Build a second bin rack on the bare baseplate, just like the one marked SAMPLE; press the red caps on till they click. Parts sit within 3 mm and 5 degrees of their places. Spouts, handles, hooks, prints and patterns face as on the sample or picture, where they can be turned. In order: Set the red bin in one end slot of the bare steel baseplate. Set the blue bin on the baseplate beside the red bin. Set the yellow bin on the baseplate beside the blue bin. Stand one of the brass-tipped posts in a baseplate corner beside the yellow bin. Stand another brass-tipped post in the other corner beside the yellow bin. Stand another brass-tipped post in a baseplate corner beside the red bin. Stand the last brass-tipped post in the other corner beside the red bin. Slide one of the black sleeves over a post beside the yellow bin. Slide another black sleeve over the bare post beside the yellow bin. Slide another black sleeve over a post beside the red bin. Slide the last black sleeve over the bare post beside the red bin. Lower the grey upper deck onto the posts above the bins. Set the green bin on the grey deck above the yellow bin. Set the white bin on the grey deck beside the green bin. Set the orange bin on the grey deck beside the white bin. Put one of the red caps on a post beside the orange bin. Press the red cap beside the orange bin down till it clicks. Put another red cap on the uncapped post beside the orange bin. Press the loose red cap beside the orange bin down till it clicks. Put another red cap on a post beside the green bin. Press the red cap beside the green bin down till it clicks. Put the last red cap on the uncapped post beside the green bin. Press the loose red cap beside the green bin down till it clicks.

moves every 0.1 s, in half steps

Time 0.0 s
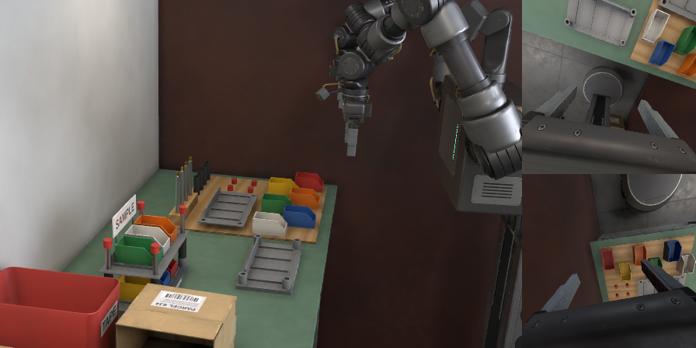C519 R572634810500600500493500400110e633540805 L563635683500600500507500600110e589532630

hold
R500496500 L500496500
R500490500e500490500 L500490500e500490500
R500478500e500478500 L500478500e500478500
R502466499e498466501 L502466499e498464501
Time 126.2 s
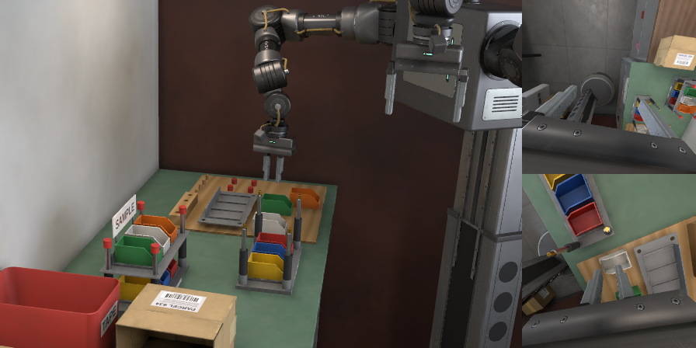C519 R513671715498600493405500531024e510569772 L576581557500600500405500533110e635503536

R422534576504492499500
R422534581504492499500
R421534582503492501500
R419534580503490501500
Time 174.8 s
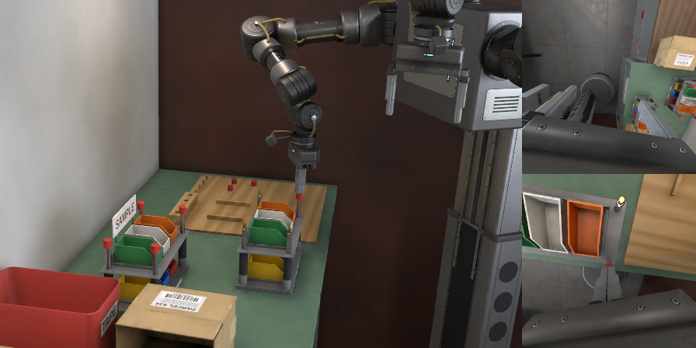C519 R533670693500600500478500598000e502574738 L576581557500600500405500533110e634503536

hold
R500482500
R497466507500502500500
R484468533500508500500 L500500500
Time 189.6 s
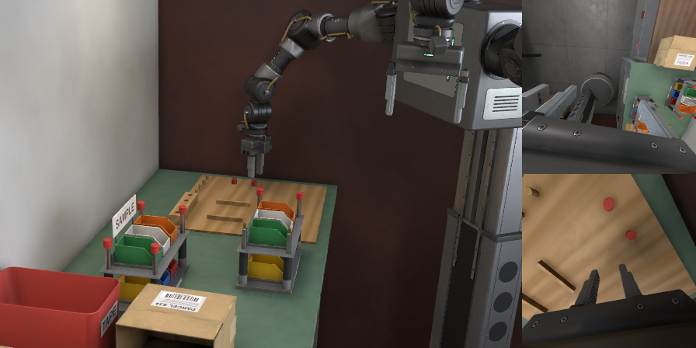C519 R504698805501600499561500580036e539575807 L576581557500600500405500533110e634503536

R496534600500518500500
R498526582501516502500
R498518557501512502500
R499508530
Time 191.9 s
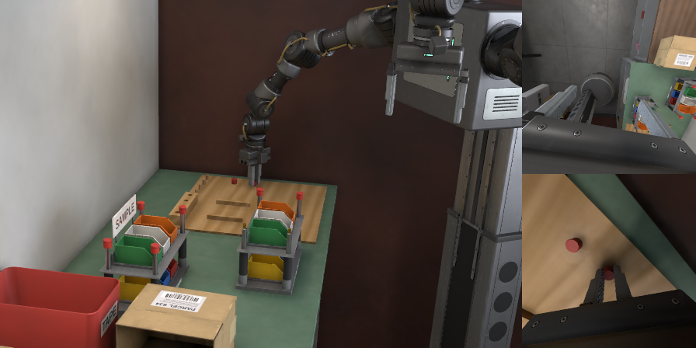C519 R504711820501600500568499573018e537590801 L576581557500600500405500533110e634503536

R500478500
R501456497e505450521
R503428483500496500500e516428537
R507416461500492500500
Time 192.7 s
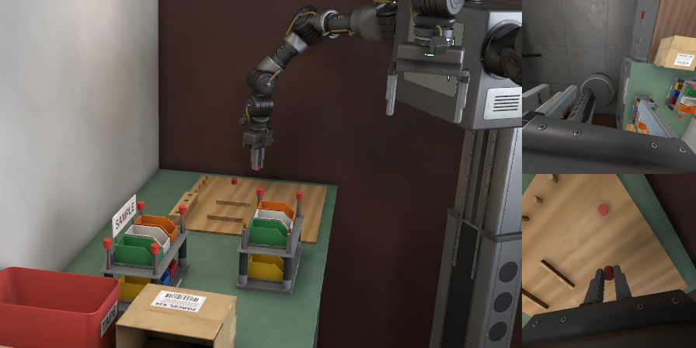C519 R506691802500600501558499581018e543572811 L577581557500600500405500533110e634503536

R515480382499476498500
R517480384499474498500
R517480384500476500500
R516478379500476500500
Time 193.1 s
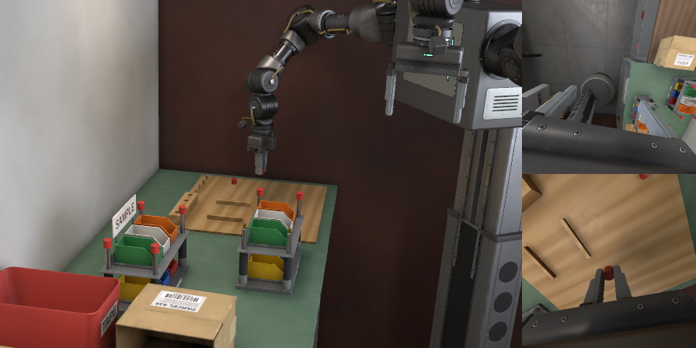C519 R509686778500600500543499590018e538572808 L576581557500600500405500533110e634503536

R515480382500476500500e454506459
R514480383499476498500e449506451
R515480385499476498500e444508441
R517480384500476500500e442508433
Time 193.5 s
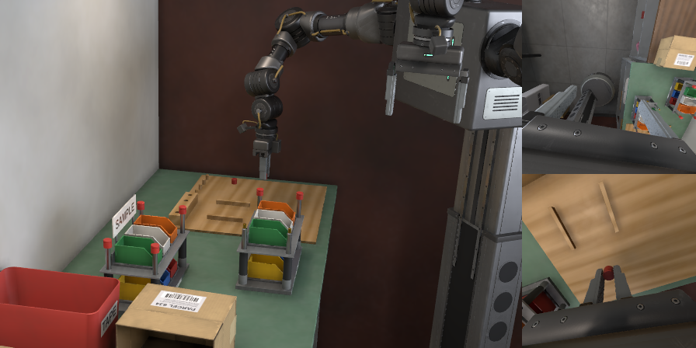C519 R511682754501600500528500596018e528574798 L576581557500600500405500533110e634503536

R517480384500476500500
R517478384500476500500
R515478382499474498500
R515478382500474500500
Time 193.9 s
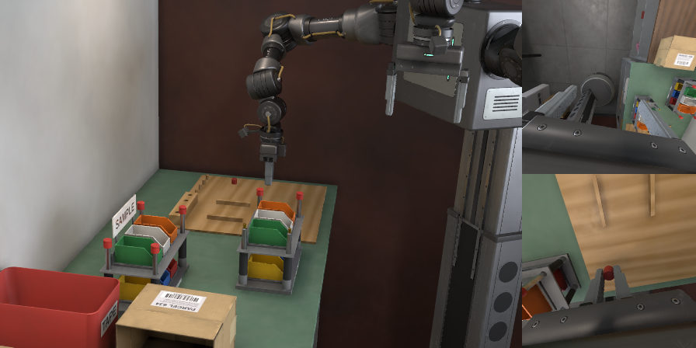C519 R514678731500600500511500599018e516576782 L576581557500600500405500533110e634503536

R517480384500476500500
R517480384500476500500e452496382
R517480384501476497500e457486374
R515478385502476499500e465486373
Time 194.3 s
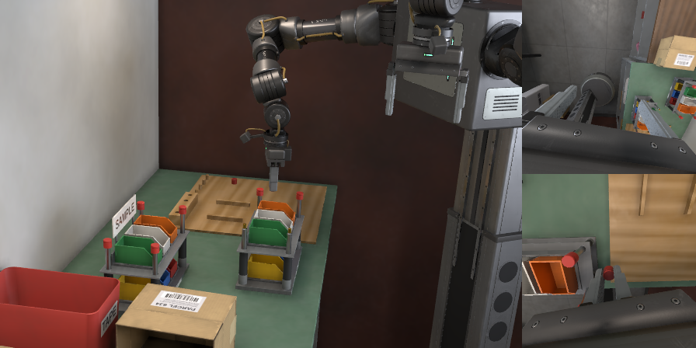C519 R516674708500600501494499600018e506575759 L576581557500600500405500533110e634503536

R515478382500476500500e477492375
R517478384500476500500e485492381
R517480384500476500500e493490381
R517478384500476500500e501490382
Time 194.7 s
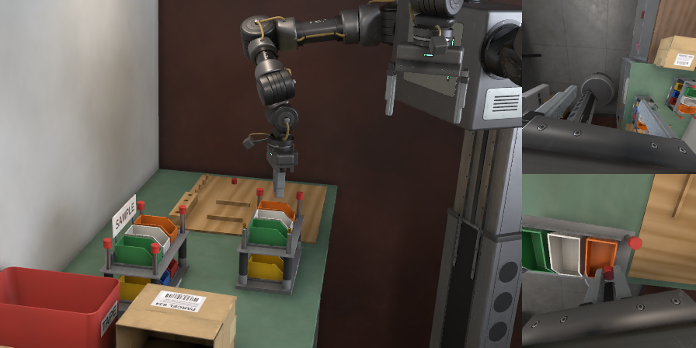C519 R519670684501600501477499597018e502573735 L576581556500600500405500533110e634503536

R515478382498476501500e508488382
R517478384498476501500e514486388
R517480384500476500500e521486390
R517478384500474500500e528484390
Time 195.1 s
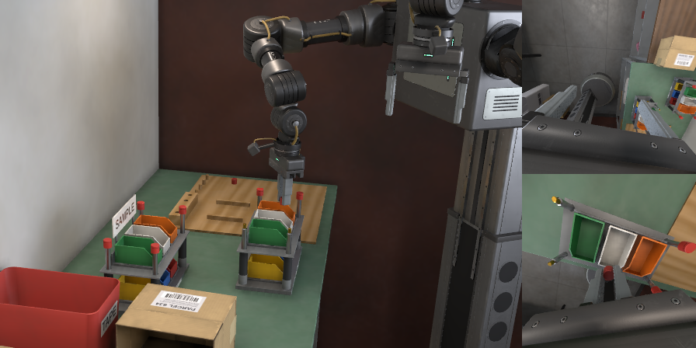C519 R522666660500600501461499592018e504571711 L576581557500600500405500533110e634503536

R515482385500476500500
R514486390498476501500
R513498413498482501500
R508506441498488501500
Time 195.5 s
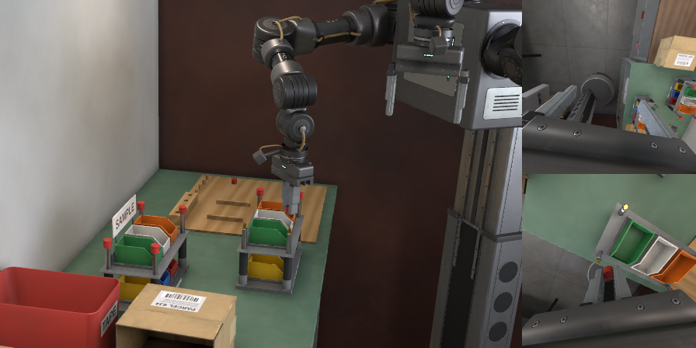C519 R524663639500600501447499585018e511569692 L576581556500600500405500533110e634503536

R504508471500494500500
hold
hold
hold
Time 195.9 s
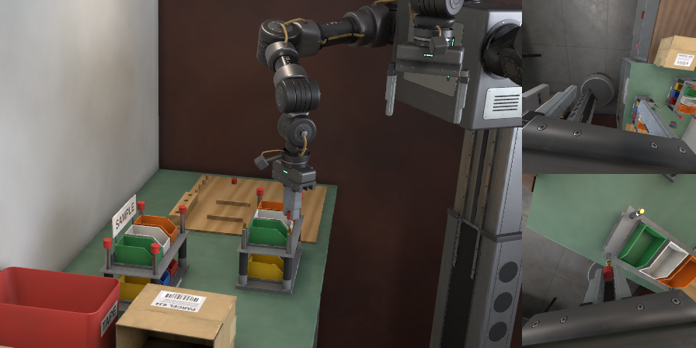C519 R525664635500600501444499583018e513569688 L576581557500600500405500533110e634503536

hold
R500510500
R500522500499500498500
R501530502
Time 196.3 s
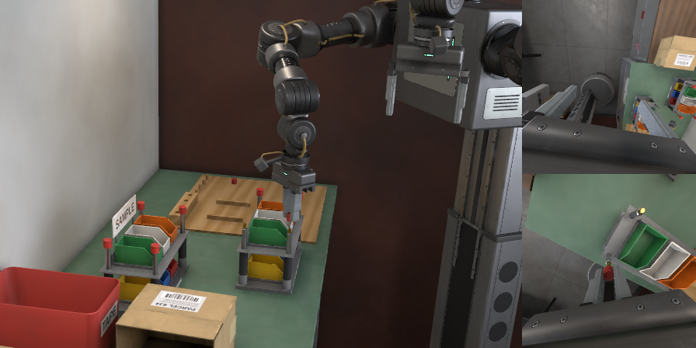C519 R525666635500600501444499583018e514571688 L576581556500600500405500533110e634503536

R499528503
R498520501
R500512500
R502508499
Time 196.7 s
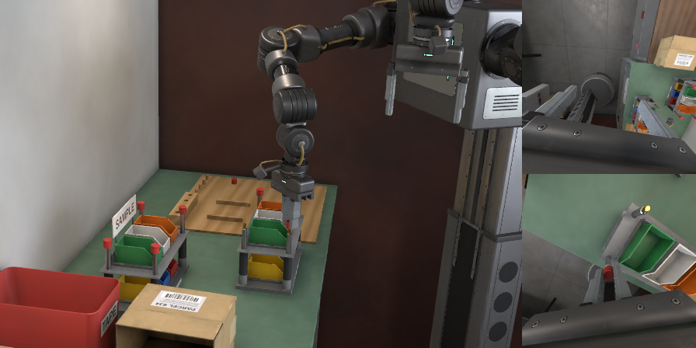C519 R525670635501600501444500583018e514574688 L576581557500600500405500533110e634503536

R502508499
R500506500
hold
hold
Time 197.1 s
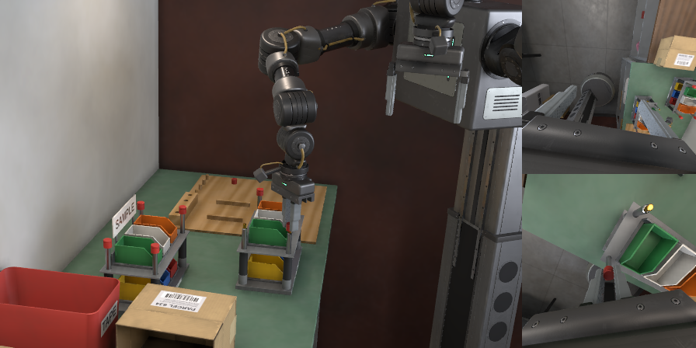C519 R525672635500600501444500583018e514575688 L576581556500600500405500533110e634503536

hold
R500504500
R500510500500500500510
R500510500500500500506
hold
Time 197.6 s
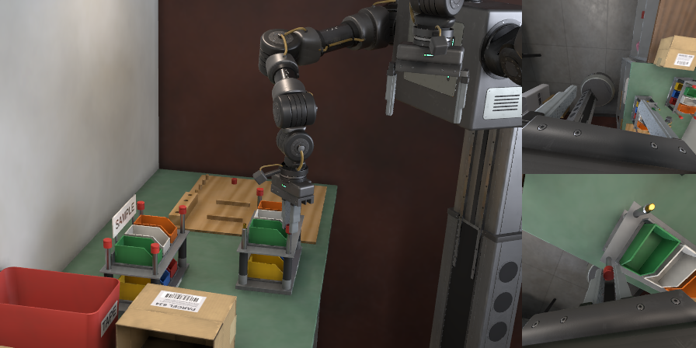C519 R525673635501600501444500583022e515576688 L576581556500600500405500533110e634503536

R501500502
R503496501
R501484502
R500470500
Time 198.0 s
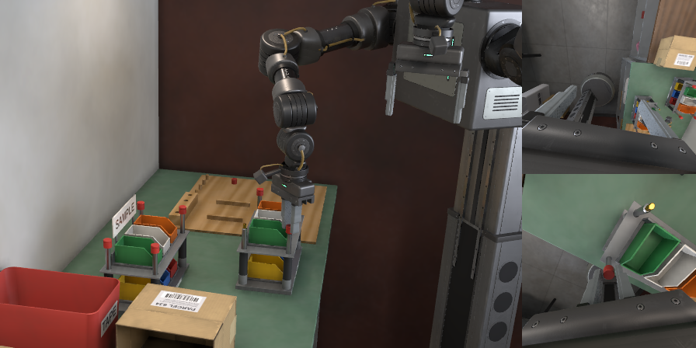C519 R525672635501600501444500583024e514575688 L576581557500600500405500533110e634503536

R499474498
R499486498498500501500
R500496500
hold
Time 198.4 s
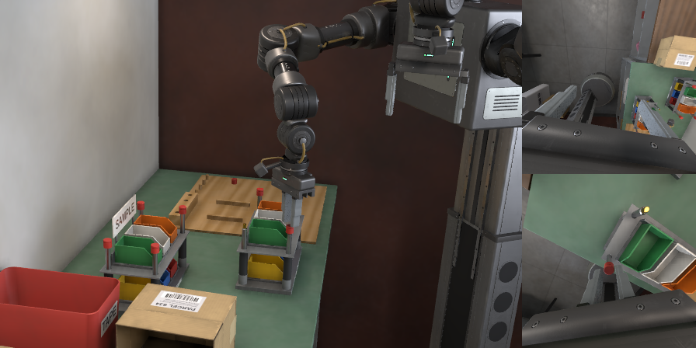C519 R525668635500600500444500583024e514573688 L576581556500600500405500533110e634503536

hold
R501500502500500500476
hold
hold
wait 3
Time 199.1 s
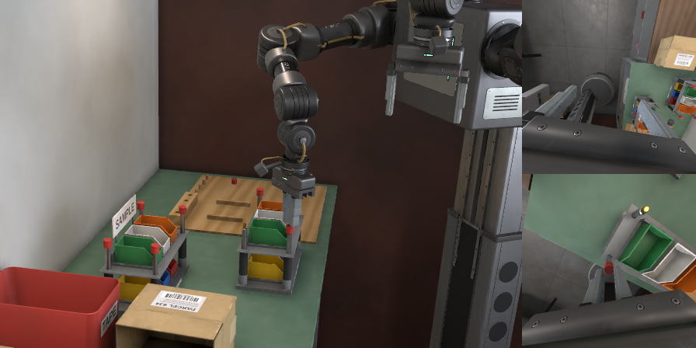C519 R525668635500600500444500583011e514573688 L576581557500600500405500533110e634503536

hold
hold
R500504500
R500514500
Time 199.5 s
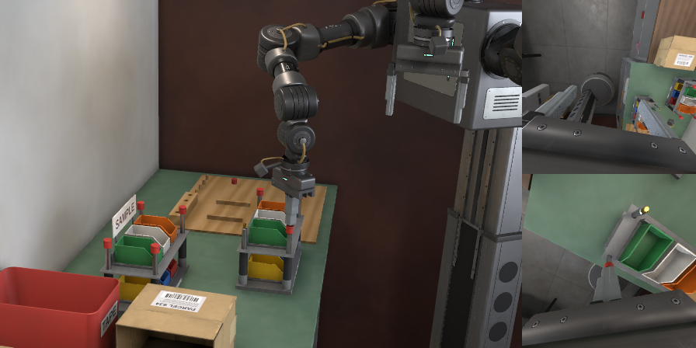C519 R525669635500600500444500583000e514573688 L576581557500600500405500533110e634503536

R500520500
R498520501
R499524503
R499530503
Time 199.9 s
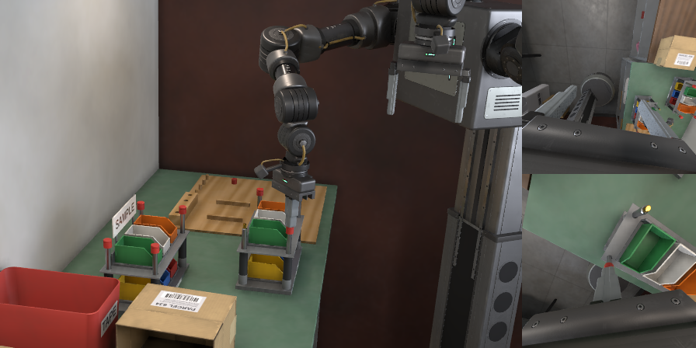C519 R525670635499600500444500583000e514574688 L577581557500600500405500533110e634503536

R498534504
R498538504
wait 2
R498522504
R498502504
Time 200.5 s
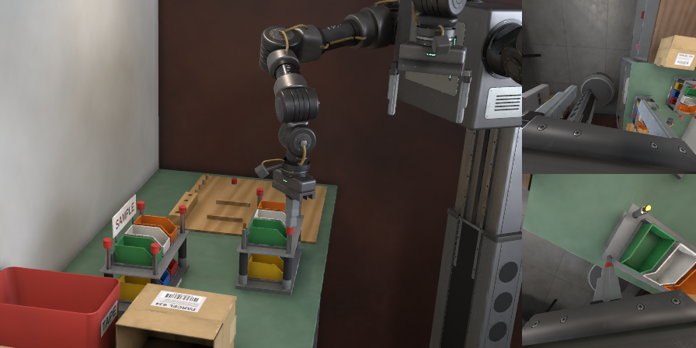C519 R525670635499600500444500583000e514574688 L577581557500600500405500533110e634503536

R498472501
R497446507501502497536
R498444546500508500500e472458541
R497466587498516501500e461474573
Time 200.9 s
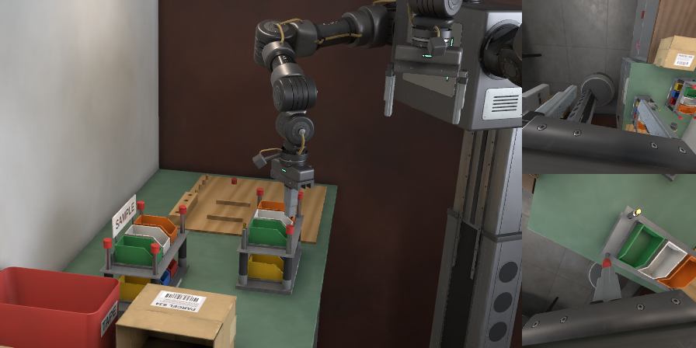C519 R524662638500600500446500584000e511569692 L576581556500600500405500533110e634503536

R495496615499520503500
R490514619498522501500
R488528620500522500500
R489528617501522502500
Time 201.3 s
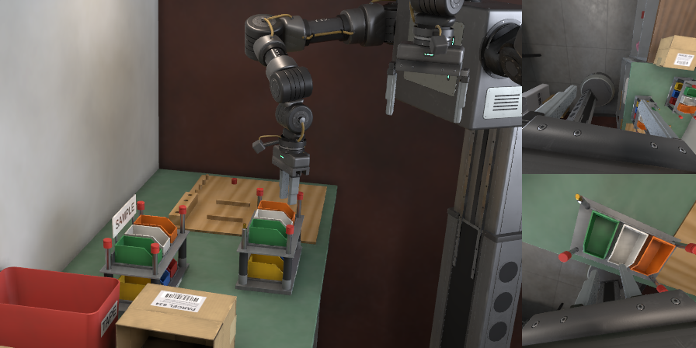C519 R523664661499600499459500591036e504570713 L576581557500600500405500533110e634503536

R491528616501522502500
R491526616501522502500
R489528617501522502500e496516610
R487528618501522502500e501510614
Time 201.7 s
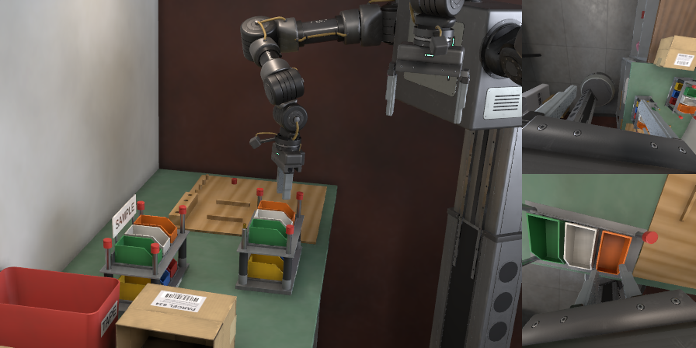C519 R522669684497600500473499596036e502574735 L577581556500600500405500533110e634503536

R483528616501522502500e509512615
R482528615501522502500e516508618
R481528616501522502500
R481526616499522503500
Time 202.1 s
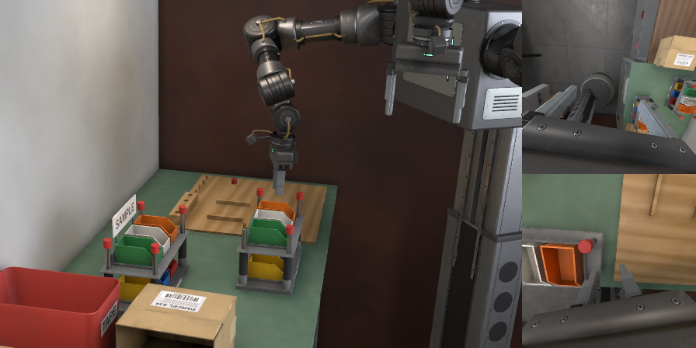C519 R519675708496600501489499599036e506576758 L576581557500600500405500533110e634503536

R479528617499522503500
R478528615499522503500
R473528616501522502500
R472526614501522502500e553494594
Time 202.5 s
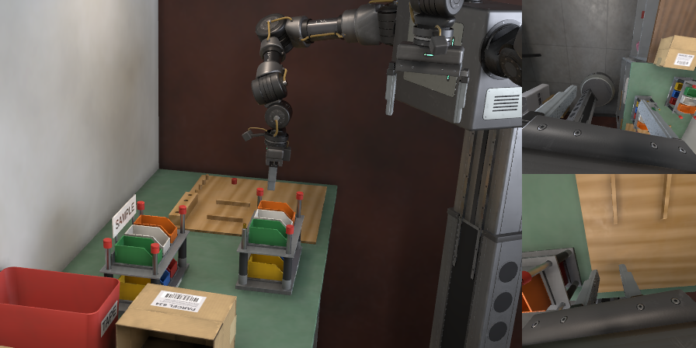C519 R515680731495600501504499600036e516577781 L576581557500600500405500533110e634503536

R473526611499522503500e553488583
R473526611499522503500
R471528613501522502500
R468528612501522502500
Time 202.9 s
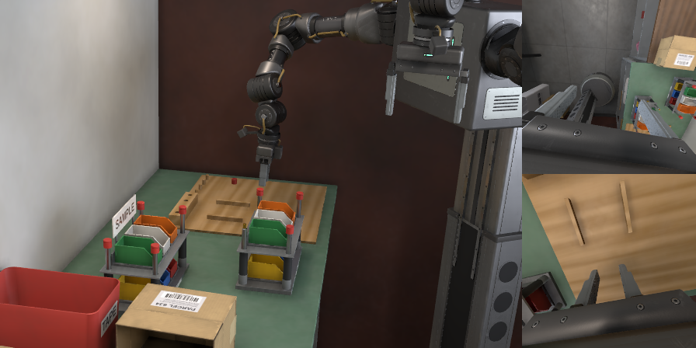C519 R509686754494600502519499598036e527575796 L576581557500600500405500533110e634503536

R466526612499522503500
R464526613499522503500
R463526611499522503500
R463526611501522502500
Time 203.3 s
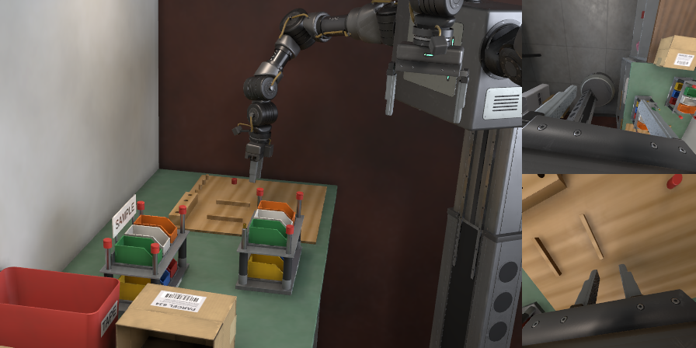C519 R503691776493600503534499594036e535575804 L576581557500600500405500533110e634503536

R463526608501522502500
R462526609501522502500e503508501
R459526609499522503500e495514493
R456526608501522504500
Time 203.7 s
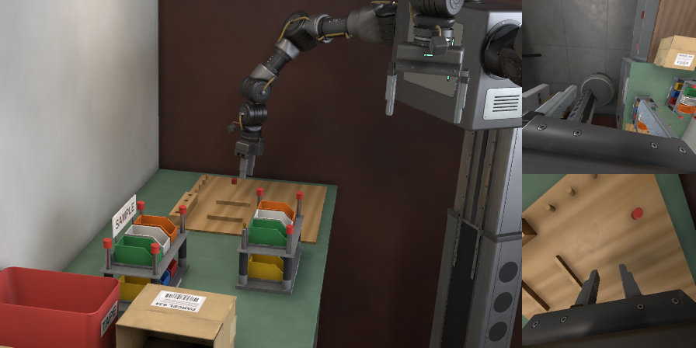C519 R495697799493600504548500588036e536577804 L576581557500600500405500533110e634503536

R458526607502522503500
R460526601502522503500
R468520583501518502500
R476514560501512502500
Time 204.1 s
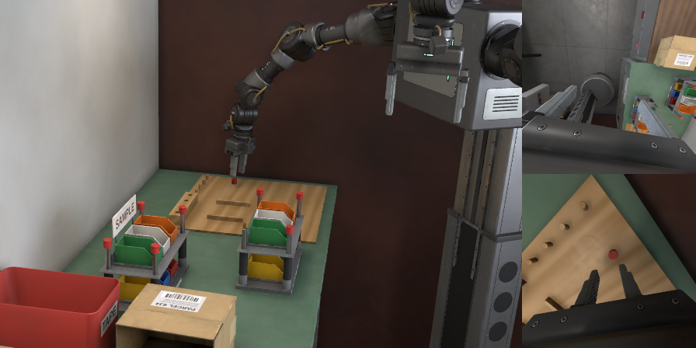C519 R488702819492600506560500580036e533585800 L576581557500600500405500533110e634503536

R486506529
R495502511
hold
hold
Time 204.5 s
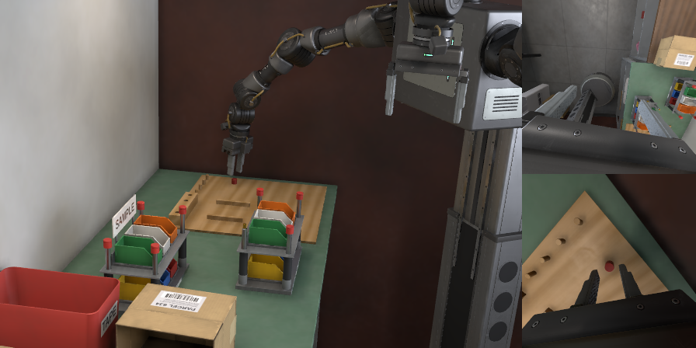C519 R486702823492599506562500578036e533588798 L576581557500600500405500533110e634503536

R500518500
R500536500
R502546499
R501538502
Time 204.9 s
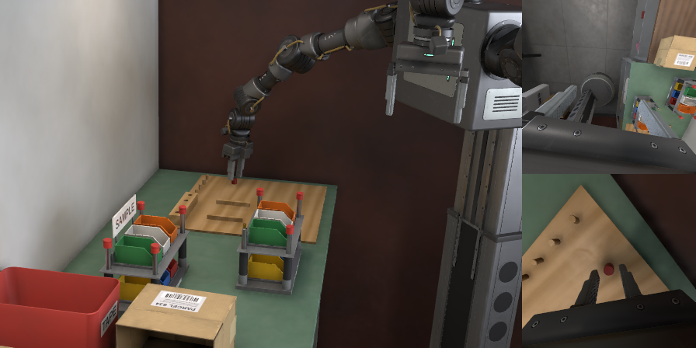C519 R486708823492599506562500578036e532594794 L576581557500600500405500533110e634503536

R500524500
hold
hold
R500498500500502500464
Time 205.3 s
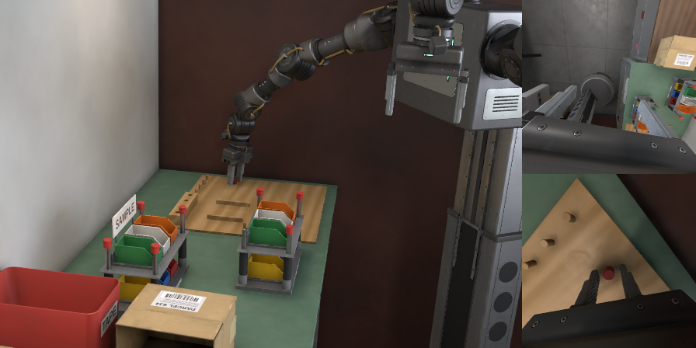C519 R486711823492599506562500578036e532598792 L576581557500600500405500533110e634503536

hold
R500500500500500500500
hold
hold
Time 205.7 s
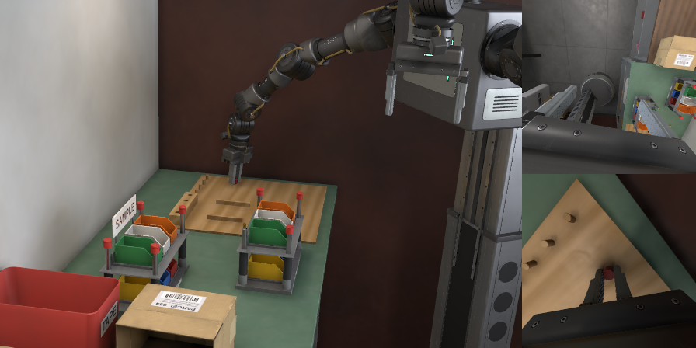C519 R486711823492599506563500578018e532598792 L576581557500600500405500533110e634503536

hold
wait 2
R499482496
R500464486500498500500
R505456451500492500500
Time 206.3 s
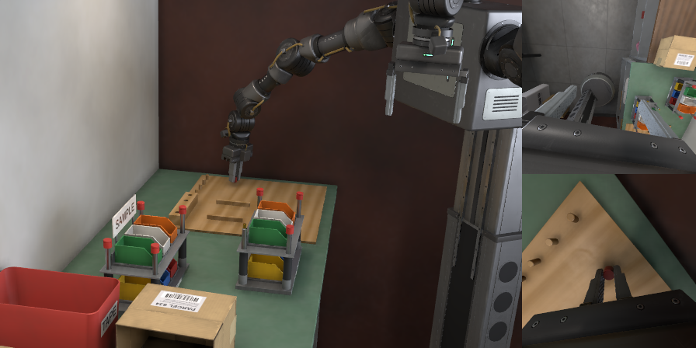C519 R486708822492599507562500578018e532593794 L576581557500600500405500533110e634503536

R509464411500484500500
R511468386500480500500
R510470381500480500500e490456507
R509472379499480498500
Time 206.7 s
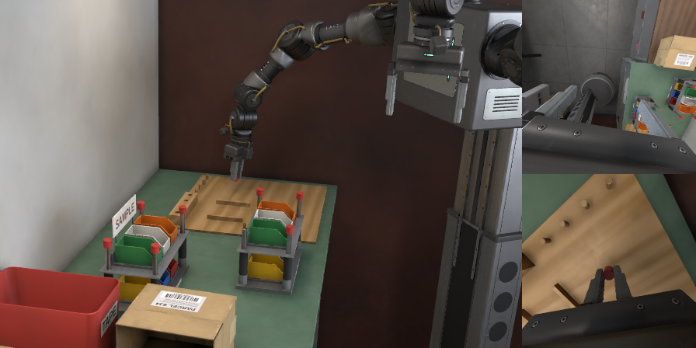C519 R488701802491599506552500585018e532582799 L576581557500600500405500533110e634503536

R510474381499480498500
R511476383499480498500
R511474383499480498500
R508472382500480500500
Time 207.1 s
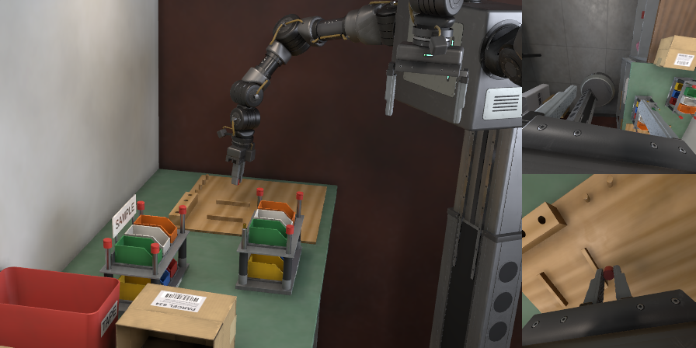C519 R489696778490599504540500592018e528578797 L576581557500600500405500533110e634503536

R508472382500480500500
R509474379500480500500e461492454
R510474381499480498500
R511474383499480498500
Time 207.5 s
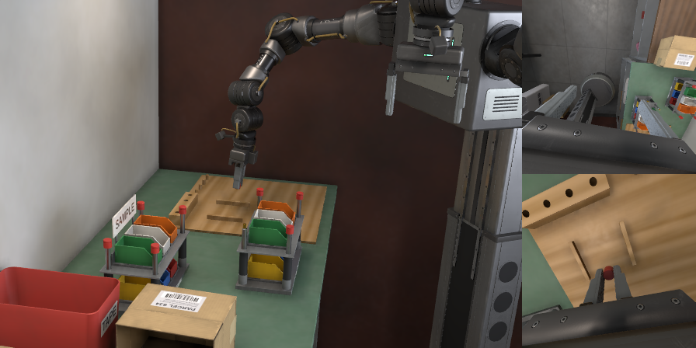C519 R490690754490599503527500596018e521577789 L576581557500600500405500533110e634503536

R511474383500480500500
R510474381500480500500
R508472382500480500500
R509472384499480498500
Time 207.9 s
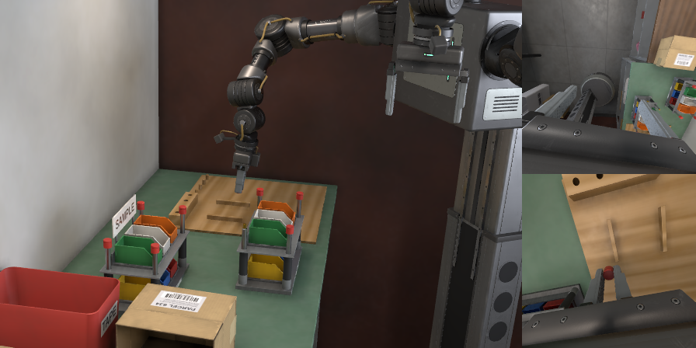C519 R492685731489599502513500599018e513577776 L576581557500600500405500533110e634503536

R510472381500480500500e463492411
R512474380500480500500e464490403
R509474384500480500500
R511474386502480499500
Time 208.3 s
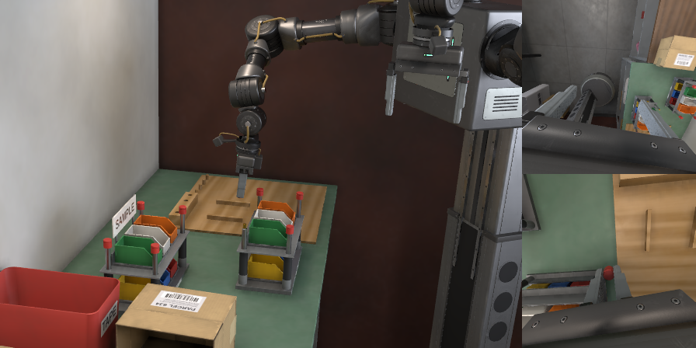C519 R493680707489599500499500600018e506576757 L576581557500600500405500533110e634503536

R510472381500480500500
R510472381500480500500
R511472383500480500500
R511472383500480500500
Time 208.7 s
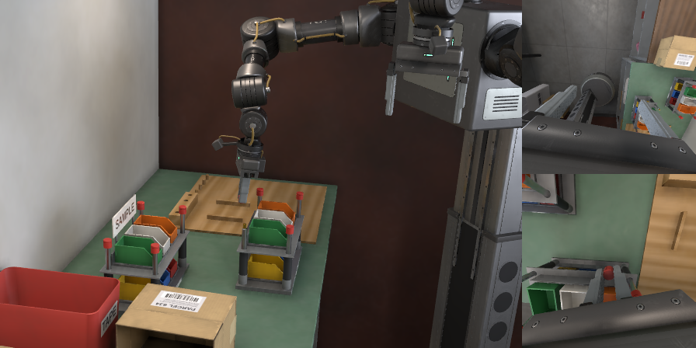C519 R495674683490599499485500599018e502574737 L576581557500600500405500533110e634503536

R510472381500480500500e503482393
R510472381500480500500e510480388
R509472384500480500500
R509474384498480501500
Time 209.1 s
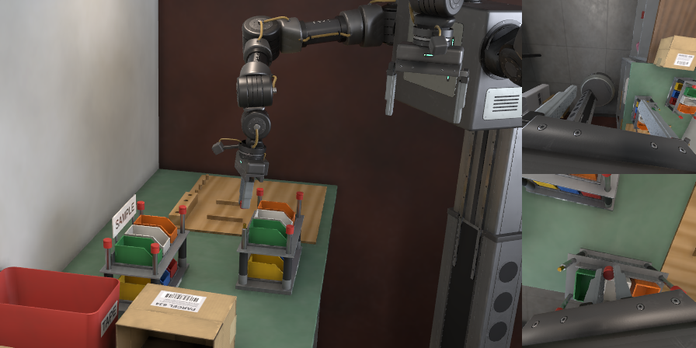C519 R496668660490599498471499596018e504571715 L576581556500600500405500533110e634503536

R510474388498482501500
R508478409498486501500
R507484437500490500500
R503492469500494500500
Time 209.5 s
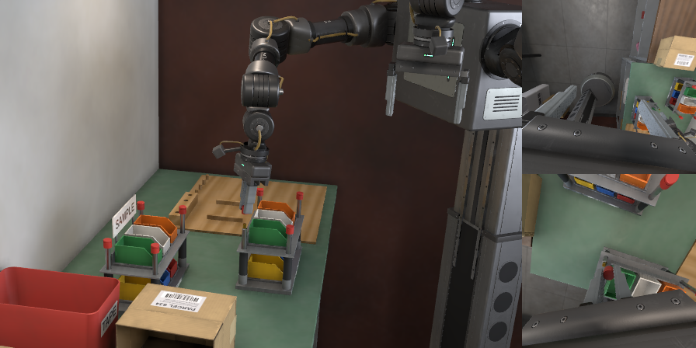C519 R498664641490599496462500592018e509569698 L576581556500600500405500533110e634503536

hold
R498500501
hold
hold
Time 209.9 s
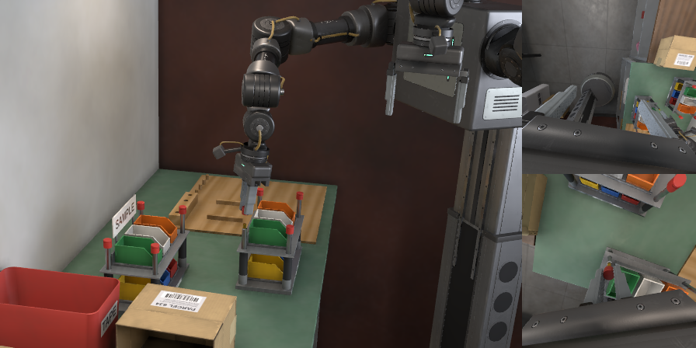C519 R498664640490599496460500592018e509569697 L576581557500600500405500533110e634503536

R500510500
R497522499
R498530501
R498528501
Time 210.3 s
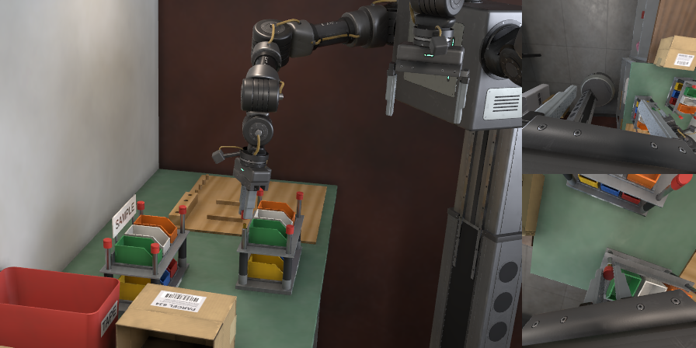C519 R497667639490599496461500592018e510571696 L576581556500600500405500533110e634503536

R498520501
R500512500
R502510499
R503510501
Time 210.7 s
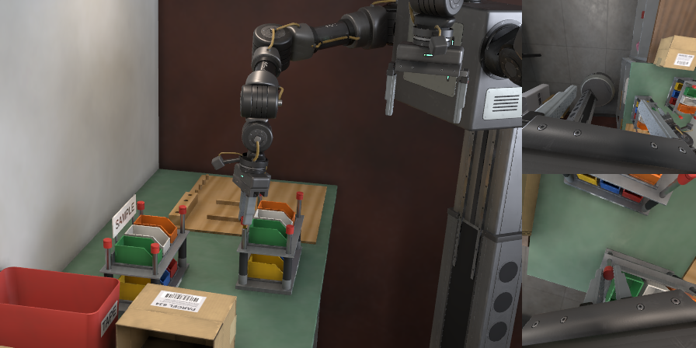C519 R497671639490599496461500592018e510574696 L576581557500600500405500533110e634503536

hold
hold
R498500501499500498500
hold
